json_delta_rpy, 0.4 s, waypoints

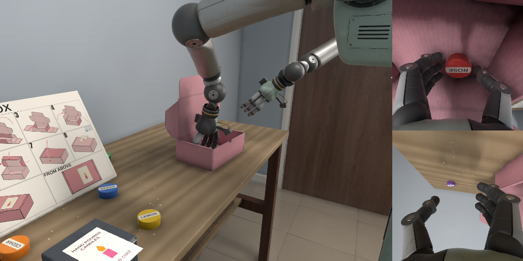R 520 -238 155, 74 6 -67, -25 95 -19, 73, tips 0 -46 145, 23 45 147, 0 44 147, -23 44 147. L 546 76 28, 22 1 -97, -5 100 -1, 62, tips 0 41 145, 23 -38 147, 0 -39 147, -23 -38 147. Base. Camera -56 865 423, 59 -75 -30, -78 -63 2

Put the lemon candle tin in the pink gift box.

{"right": {"position": {"x": 0.0, "y": -0.2, "z": -0.1}, "grip": 0.59, "thumb": {"thumb_x": 0.0, "thumb_y": -1.1, "thumb_z": 0.0}, "index": {"index_x": 0.0, "index_y": -0.4, "index_z": 0.0}, "middle": {"middle_x": 0.0, "middle_y": 0.4, "middle_z": 0.0}, "ring": {"ring_x": 0.0, "ring_y": 0.1, "ring_z": -0.1}}, "left": {"position": {"x": -4.4, "y": 1.4, "z": 59.8}, "thumb": {"thumb_x": 0.0, "thumb_y": -0.3, "thumb_z": 0.0}, "index": {"index_x": 0.0, "index_y": -0.4, "index_z": 0.0}, "middle": {"middle_x": 0.0, "middle_y": 0.3, "middle_z": 0.0}, "ring": {"ring_x": 0.0, "ring_y": 0.3, "ring_z": -0.1}}}
